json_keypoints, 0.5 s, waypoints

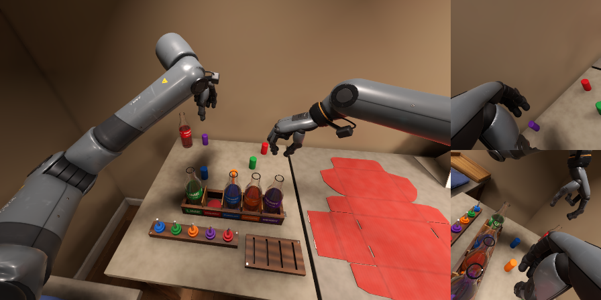R 556 -108 243, 1 6 -100, 26 96 6, 16, tips 17 31 124, 25 64 125, 6 63 125, -13 40 67. L 656 143 312, 5 -1 -100, -99 14 -5, 64, tips 17 -6 123, 27 -87 124, 6 -87 125, -13 -40 67. Base. Head 8 41. Camera 134 11 599, 75 10 -66, 13 -99 0
{"right": {"points": [554.7, -115.0, 362.6, 550.9, -125.1, 241.8, 560.1, -90.3, 244.0], "thumb": [17.0, 30.6, 123.9], "index": [25.0, 63.5, 125.0], "middle": [5.6, 62.9, 124.6], "ring": [-13.1, 40.0, 66.6]}, "left": {"points": [649.7, 143.8, 432.2, 614.1, 148.8, 310.2, 697.4, 137.4, 314.5], "thumb": [16.8, -6.3, 123.4], "index": [27.2, -87.0, 124.4], "middle": [5.6, -86.9, 124.6], "ring": [-13.1, -40.5, 66.5]}, "base": [0.0, 0.0, 0.000], "head": [0.131, 0.719]}

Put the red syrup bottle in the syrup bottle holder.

{"right": {"points": [554.6, -115.1, 362.7, 550.7, -125.5, 241.8, 560.1, -90.1, 244.1], "thumb": [17.1, 30.6, 123.9], "index": [25.3, 62.7, 125.0], "middle": [5.6, 62.8, 124.6], "ring": [-13.1, 40.0, 66.7]}, "left": {"points": [785.4, 274.7, 376.8, 751.5, 267.3, 254.6, 833.3, 284.9, 259.5], "thumb": [16.4, -6.2, 123.5], "index": [27.6, -87.0, 124.4], "middle": [5.6, -87.2, 124.5], "ring": [-13.2, -40.4, 66.6]}, "head": [0.133, 0.720]}
